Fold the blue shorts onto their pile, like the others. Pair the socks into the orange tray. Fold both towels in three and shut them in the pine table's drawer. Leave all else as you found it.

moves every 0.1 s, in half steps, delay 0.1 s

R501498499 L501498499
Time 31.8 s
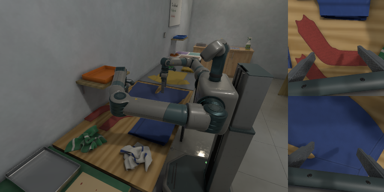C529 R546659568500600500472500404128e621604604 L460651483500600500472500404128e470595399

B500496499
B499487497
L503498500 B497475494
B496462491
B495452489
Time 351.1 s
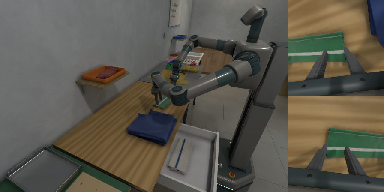C529 R567670578486597481442476422050e628558641 L532670530515597519442524422049e550603436

R503510500e496504496 L503508500
R503522500 L503520500e501508507
R501538501 L503538500500498500500
R501548501 L501548501
R503550503e497548500 L503550500
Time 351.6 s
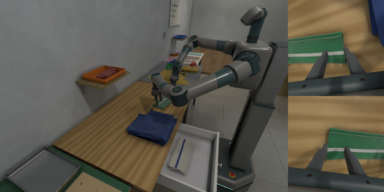C529 R567675578486597481442476422050e627561639 L532675530515597519443524422049e551606436

R504540502e501548501 L501540501e505520509
R501522501e503536503 L503524500e504512510
hold
hold
hold
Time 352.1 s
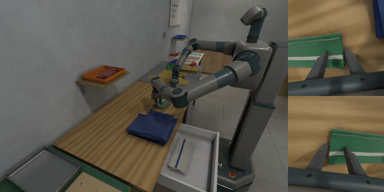C529 R567681578486597481442476422050e627566640 L532681530515597519443524422049e552608437

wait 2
R503502500 L501500499
R503504500 L501502499
R503506500 L501504499
R501508499 L503504500
R501508499 L503506500
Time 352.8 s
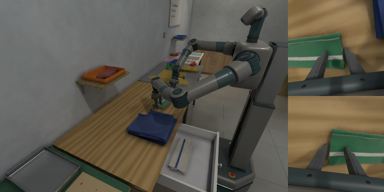C529 R567682578486597481442476422050e627567640 L532682530515597520443524422049e552608437

R501510499
R501508499
hold
hold
R500506497499500501490 L503506503500500500490
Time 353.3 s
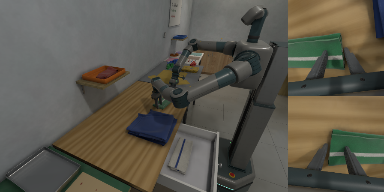C529 R567682578486597481442477422050e627567639 L532682530514597519443524422049e552608437

R499506496 L505504506
R495502491499500501490 L508504509500500500490
R494502487 L509502510
R495502488499500501490 L509502508500500500490
R495502488 L511502509
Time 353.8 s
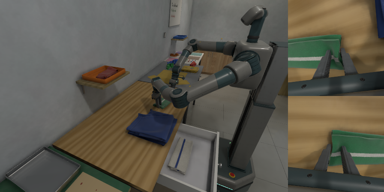C529 R566682577486597481442476422021e626568639 L533682531514597519443524421020e552609438

R496502490500500500490 L511504509500500500490
R495504488 L509504510
R495506488500500500493 L508506509499500499493
R495506488500500500493 L508506509499500499493
R496506490500500500494 L509508508500500500495
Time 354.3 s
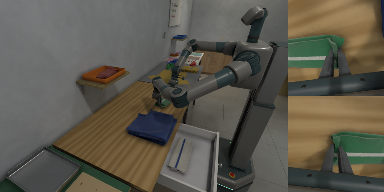C529 R565682575485597480442476422012e625568637 L534682533515597519443524422011e552609440

R498504494500500500494 L508506506500500500495
R500506497500500500494 L505506503500500500495
hold
hold
hold
R501492499499500501500 L504496499501500499500
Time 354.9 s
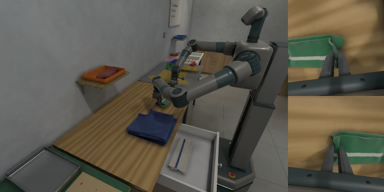C529 R565682574485597480442475422012e624569637 L535682534515597520443524422011e552609440

R503478500496500504500 L503482497503500497500
R503458500491500505500 L503464497509500495500
R504440504490498506500 L503446497510500494500
R504426507488496508500 L506432498512498492500
R506424510488492508500 L513426499512494492500
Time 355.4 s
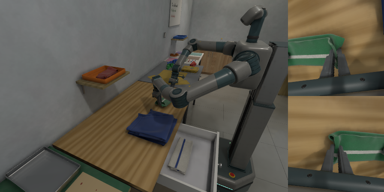C529 R564676575482595476443470423012e629565642 L535676534517596524444529423009e551607437

R506426513490488506500 L520428501512490492500
R505428517490484506500e538476531 L528430502510486494500
R506434522491480505500 L534432505507482493500
R506438524493480504500 L538436504507478493500
R506448522494480502500 L537446505506480495500
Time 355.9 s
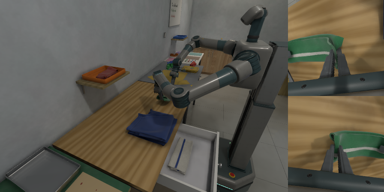C529 R565661578481593467453462420012e638559649 L539661534519593532452537420009e552603430

R505460517496484501500 L530458503504482496500
R504476510 L520474504
R502488506499496501500
hold
R503498500 L503498500
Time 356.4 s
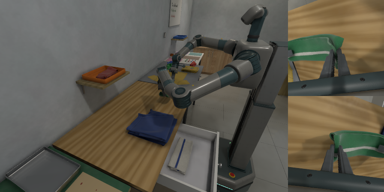C529 R566655581483591463460460418012e641559651 L544655535518592536460540417009e552602428

hold
hold
B498503500
B491513500
B481526500
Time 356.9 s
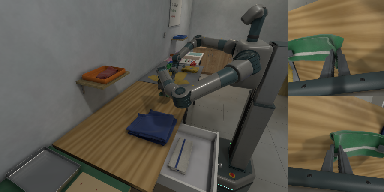C529 R566655578483591463460459418012e642559649 L545655532518592535460539417009e552602426

L502496490503498500500 B472536500
B468541501
B468542501
B473537500
B481526500
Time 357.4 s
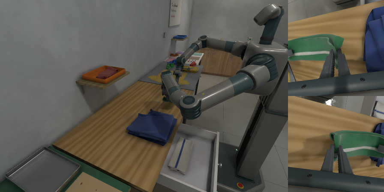C529 R572654552482592464461460417012e647559624 L549655506517591537461541418009e557603400

B491512500
L502500509
B500500500
hold
B498503500
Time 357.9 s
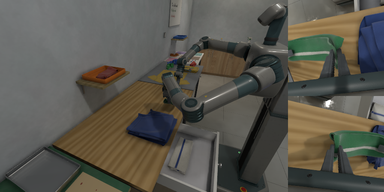C529 R572655551483591463460459418012e648559620 L550655504518592536461540417009e558603397

B497504500
B496505500
B496505500
B496506500
B495506500
